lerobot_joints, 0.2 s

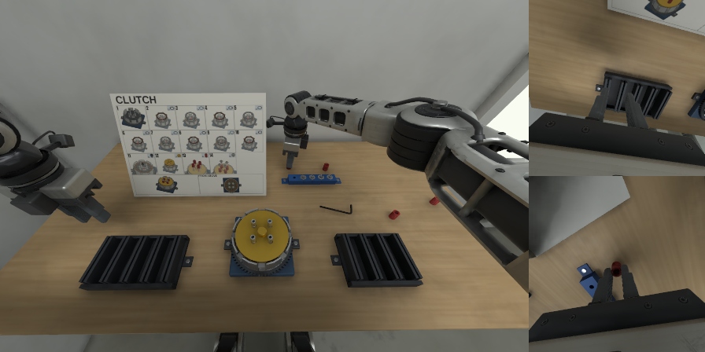R joints 84 8 -101 45 94 -77 -38, 583 -91 886, 0 0 -100, 97 -25 0, 17. L joints 22 90 -22 128 90 -90 38, 310 360 982, 0 0 -100, 0 -100 0, 30. Torso joints 438. Base. Head 0 47. Camera 120 0 1310, 68 0 -73, 0 -100 0
{"right_j1.pos": 83.8, "right_j2.pos": 7.9, "right_j3.pos": -100.7, "right_j4.pos": 44.8, "right_j5.pos": 93.6, "right_j6.pos": -77.4, "right_j7.pos": -38.4, "right_grip.pos": 15, "left_j1.pos": 21.9, "left_j2.pos": 89.6, "left_j3.pos": -21.9, "left_j4.pos": 127.6, "left_j5.pos": 89.8, "left_j6.pos": -90.5, "left_j7.pos": 37.6, "left_grip.pos": 27, "t1.pos": 437.6, "forward.pos": 0.0, "left.pos": 0.0, "turn_left.pos": 0.0, "pan.pos": 0.1, "tilt.pos": 47.0}

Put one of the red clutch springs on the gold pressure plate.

{"right_j1.pos": 89.0, "right_j2.pos": 12.6, "right_j3.pos": -102.6, "right_j4.pos": 57.8, "right_j5.pos": 95.8, "right_j6.pos": -78.5, "right_j7.pos": -21.1, "right_grip.pos": 0, "left_j1.pos": 21.9, "left_j2.pos": 89.9, "left_j3.pos": -21.9, "left_j4.pos": 127.7, "left_j5.pos": 89.9, "left_j6.pos": -90.3, "left_j7.pos": 37.7, "left_grip.pos": 27, "t1.pos": 437.6, "forward.pos": 0.0, "left.pos": 0.0, "turn_left.pos": 0.0, "pan.pos": 0.1, "tilt.pos": 47.0}
